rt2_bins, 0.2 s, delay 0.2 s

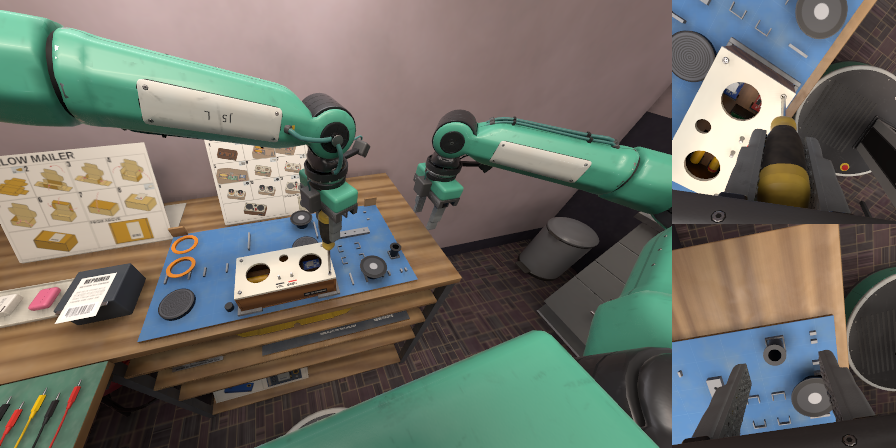R 476 -376 179, 0 0 -100, -100 8 0, 55. L 452 -119 235, 0 -1 -100, -95 -32 0, 29. Base. Camera 132 -28 575, 68 -23 -70, -32 -95 0

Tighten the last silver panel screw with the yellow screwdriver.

0 128 128 128 128 128 128 127 128 128 130 127 128 109 254 128 128 128
